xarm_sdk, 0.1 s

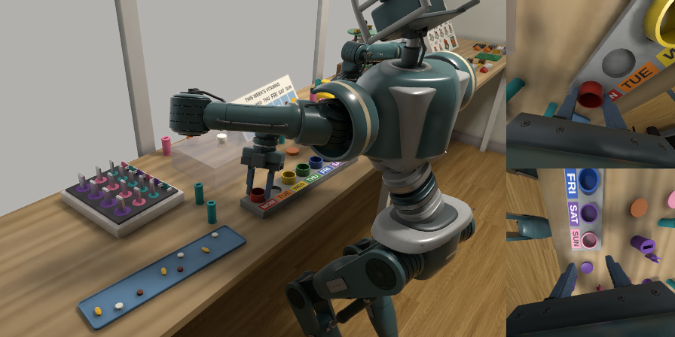R 300 -133 152, 1 0 -100, 94 34 1, 54. L 245 278 47, -16 29 -94, -87 -50 0, 43. Base. Camera -516 896 685, 68 -54 -50, -62 -79 0
right.set_servo_cartesian([300.1, -132.7, 151.8, 179.6, 0.4, 109.9])
right.set_gripper_position(416)
left.set_servo_cartesian([245.1, 278.0, 47.4, -179.7, 19.7, -59.9])
left.set_gripper_position(331)
base.move(0.0, 0.0, 0.0)

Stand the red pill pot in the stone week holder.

right.set_servo_cartesian([300.1, -132.5, 151.7, 179.6, 0.4, 109.9])
left.set_servo_cartesian([245.1, 278.1, 47.4, -179.8, 19.6, -59.9])
left.set_gripper_position(447)
base.move(-0.1, -0.2, 0.0)
